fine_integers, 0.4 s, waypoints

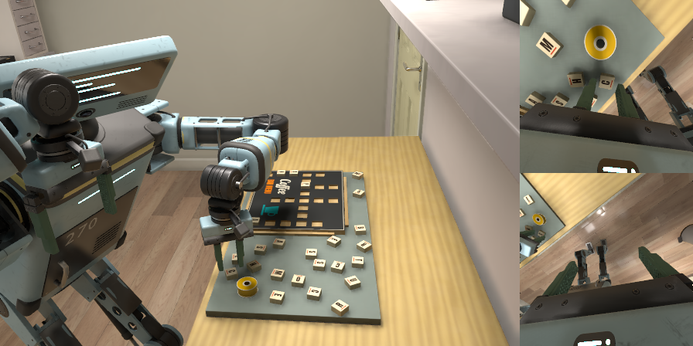R 367 -227 1136, 0 0 -100, 0 -100 0, 110. L 415 87 856, -1 -2 -100, -73 -68 1, 36. Base. Camera 929 -628 1505, -45 78 -44, 88 47 -7
36740,-22729,113559,-31414,6,-8,11000,41543,8716,85637,28634,-12513,17,3575,0,0,0

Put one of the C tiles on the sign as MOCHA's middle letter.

36735,-22723,113564,-31414,7,-8,11000,41508,8724,83644,28635,-12507,23,3575,0,-16,3
